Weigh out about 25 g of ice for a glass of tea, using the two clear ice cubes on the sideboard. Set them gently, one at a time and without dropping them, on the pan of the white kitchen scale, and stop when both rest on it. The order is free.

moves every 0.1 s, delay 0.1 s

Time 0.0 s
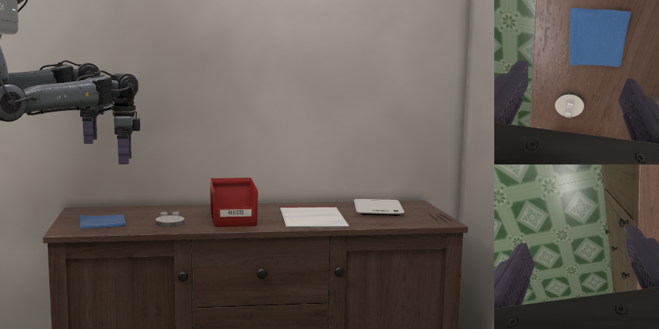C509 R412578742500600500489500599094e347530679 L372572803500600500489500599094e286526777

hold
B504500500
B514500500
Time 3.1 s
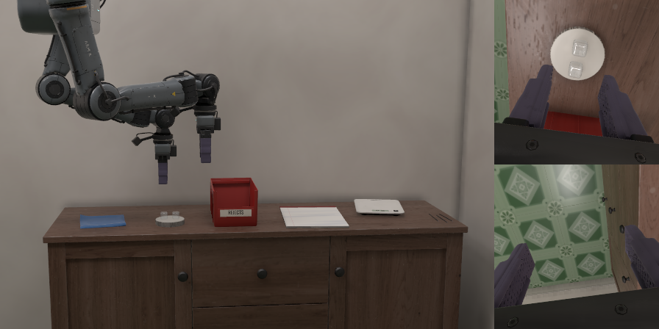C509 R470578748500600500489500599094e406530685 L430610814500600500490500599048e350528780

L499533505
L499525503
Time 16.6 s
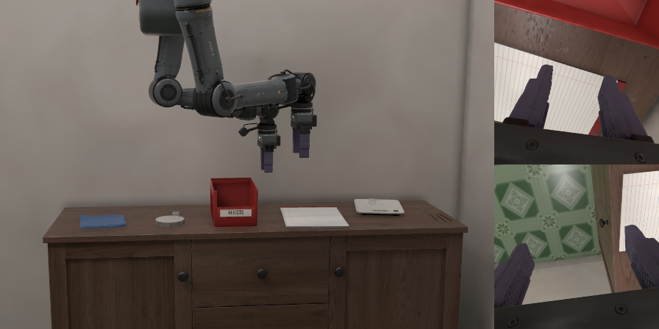C509 R538578772500600500487500599094e479530709 L513602839501600500482500598048e433531809

B435486501
B437487501
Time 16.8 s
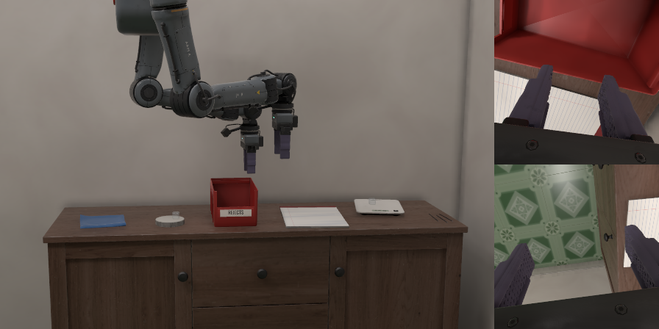C509 R524578768500600500487500599094e465530704 L499602834501600500482500598048e419531804

B440488501
B444488501
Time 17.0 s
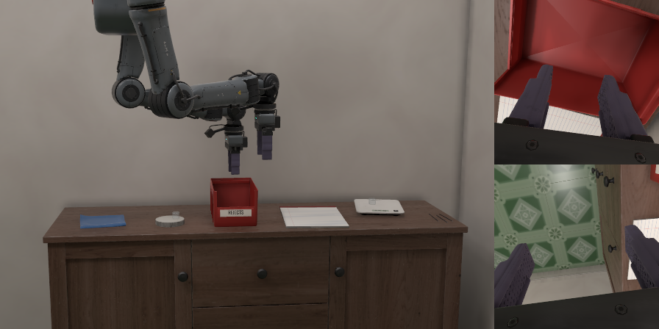C509 R510578763500600500487500599094e451530699 L485602830501600500481500598048e405531799

B448489501
B452490501
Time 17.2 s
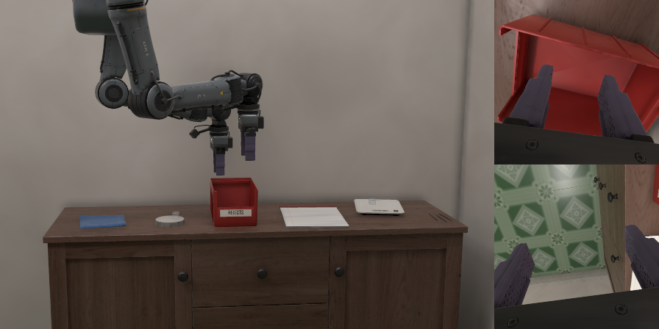C509 R499578759500600500487500599094e439530695 L473602826501600500481500598048e393531795

B457491500
B462492500
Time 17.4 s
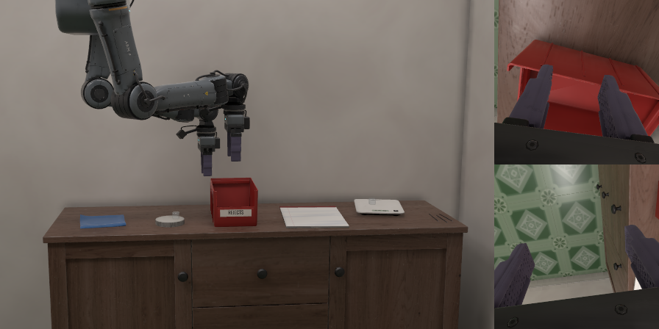C509 R489578756500600500487500599094e429530691 L463602822501600500481500598048e382531791

B468493501
B473494501
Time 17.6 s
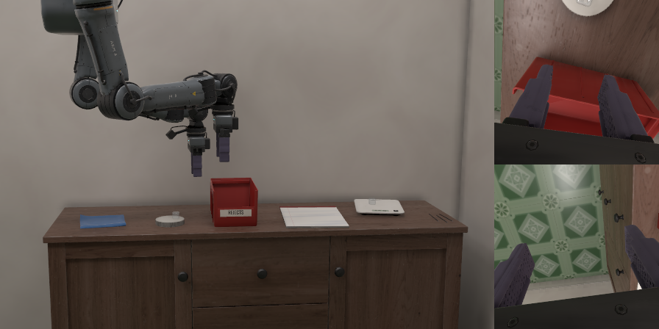C509 R481578753500600500487500599094e420530688 L456603820501600500481500598048e374531788

B479496500
B486497500
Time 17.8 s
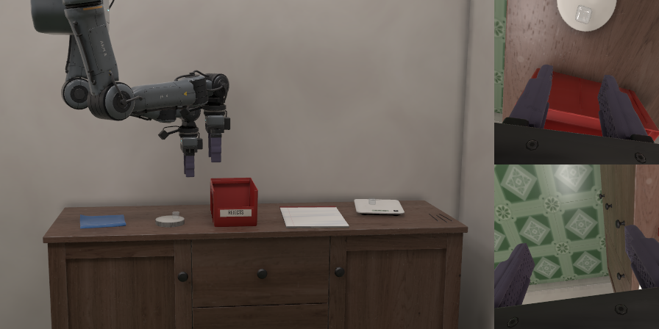C509 R476578751500600500486500599094e415530686 L450602818501600500481500598048e368531786

B492499500
hold
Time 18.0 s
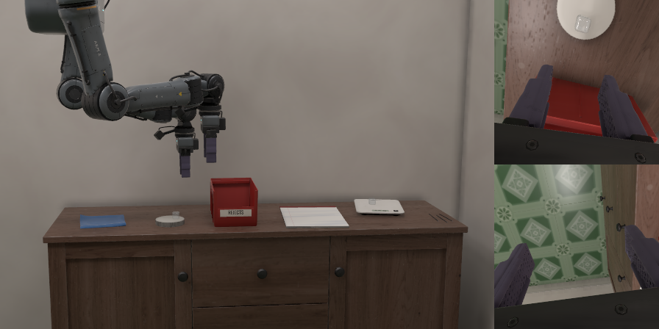C509 R473578750500600500486500599094e411530685 L447602817501600500481500598048e364531785

hold
hold
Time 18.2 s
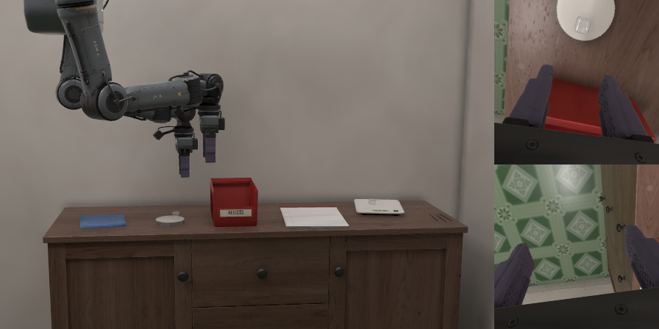C509 R473578750500600500486500599094e410530685 L447602817501600500481500598048e364531785

hold
hold
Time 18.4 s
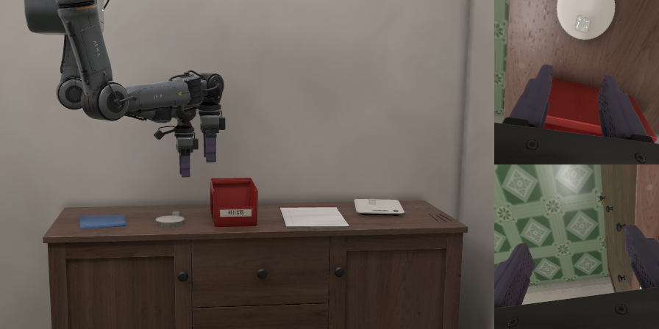C509 R473578750500600500486500599094e411530685 L448602817501600500481500598048e364531785

hold
L490503500
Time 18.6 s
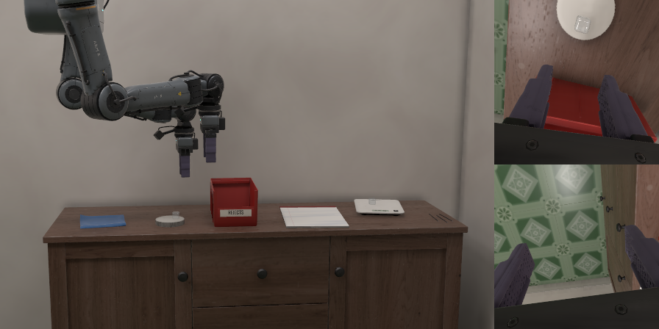C509 R473578750500600500486500599094e411530685 L448602817501600500481500598048e364531785

L481508500
L481520499499501501500
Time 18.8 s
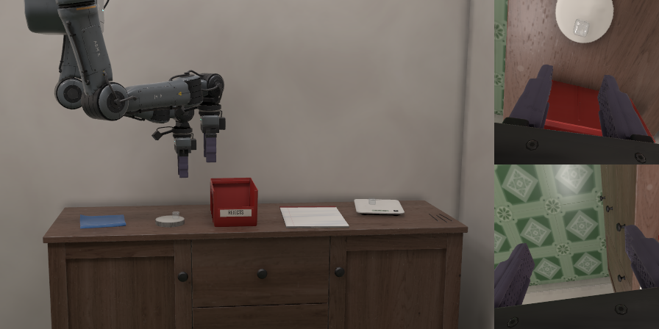C509 R473578750500600500486500599094e411530685 L445603817501600500481500598048e363531784

L487530499
L493534500
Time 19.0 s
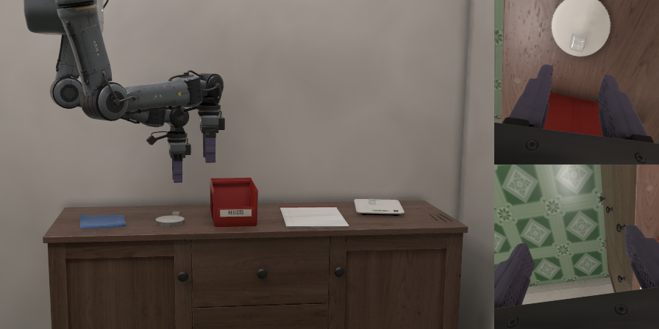C509 R473578750500600500486500599094e411530685 L441609817500600499482500598048e360530783

L496534500
L499529500
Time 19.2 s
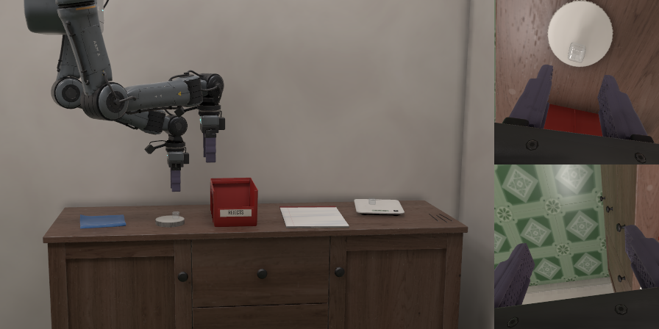C509 R473578750500600500486500599094e411530685 L439617817500600499482501598048e361531782

L500521500
L500511500
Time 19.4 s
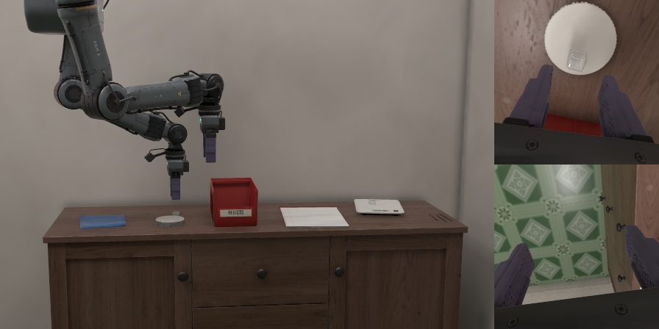C509 R473578750500600500486500599094e411530685 L439623817500600499482501598048e363531783

hold
hold
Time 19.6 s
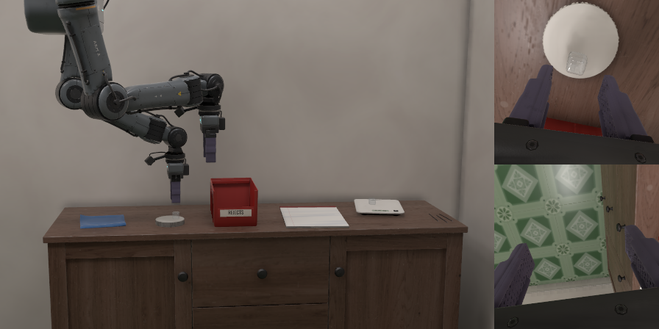C509 R473578750500600500486500599094e411530685 L439624817500600499482500598048e364531783

L500500500
L500502500
L500509500501501499500
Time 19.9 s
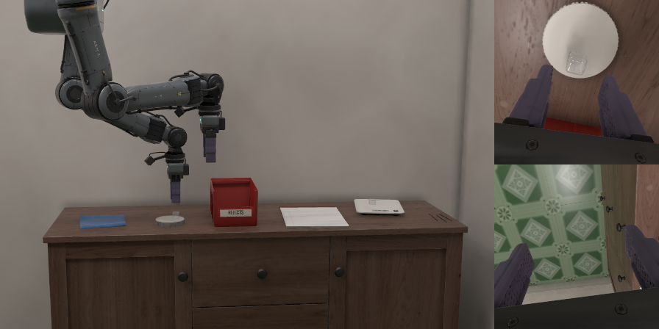C509 R473578750500600500486500599094e411530685 L439624817500600500482500598048e364531783

L500517500
L500523500
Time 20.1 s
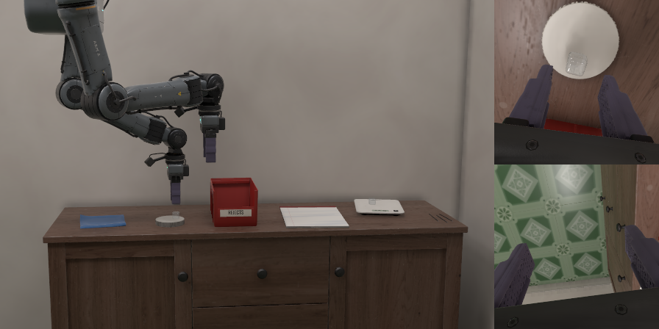C509 R473578750500600500486500599094e411530685 L439626817500600500482500598048e365531783

L501525500
L500521500
